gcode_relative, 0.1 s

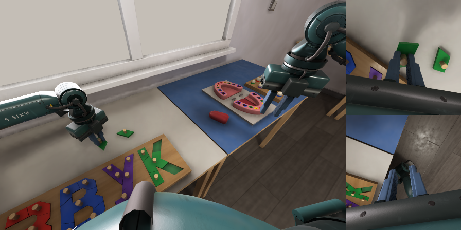R 341 -346 237, 0 0 -100, -53 -85 0, 24. L 461 206 68, -1 1 -100, 79 -61 -1, 13. Base. Camera 110 -15 489, 71 -14 -69, -19 -98 0

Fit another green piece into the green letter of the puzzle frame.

T2 G91 G1 X-3.0 Y-18.3 Z3.1 A0.0 B0.0 C10.7 S0.0
